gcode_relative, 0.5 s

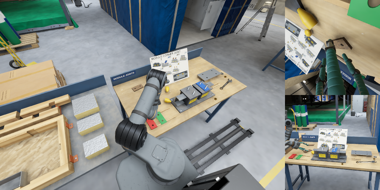R 532 -247 853, 67 -51 -54, -44 32 -84, 78. Base. Camera 8 132 1637, 58 -31 -76, -47 -88 0

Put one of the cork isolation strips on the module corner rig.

G91 G1 X-1.8 Y2.6 Z-8.3 A0.0 B0.0 C-0.2 S77.1
